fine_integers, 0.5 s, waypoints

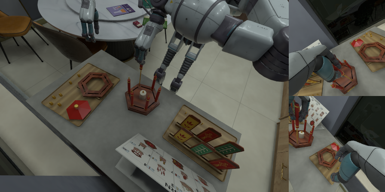R 564 -361 252, 0 0 -100, 91 42 0, 56, tips 21 20 153, 33 96 154, 9 96 154. L 548 -45 257, 0 1 -100, -98 -18 0, 6, tips 21 -42 153, 34 -69 155, 9 -68 154. Base. Camera 970 216 704, -48 -24 -85, -57 81 9
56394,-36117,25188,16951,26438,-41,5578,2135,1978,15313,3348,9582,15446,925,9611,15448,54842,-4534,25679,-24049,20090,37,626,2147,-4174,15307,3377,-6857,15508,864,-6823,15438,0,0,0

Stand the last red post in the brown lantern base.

56393,-36107,25195,16951,26437,-41,5564,2099,1966,15312,3346,9586,15443,921,9567,15443,54982,-4358,16625,-24083,20129,87,0,2246,-4518,15220,3332,-6515,15383,865,-6735,15393,10,6,-2
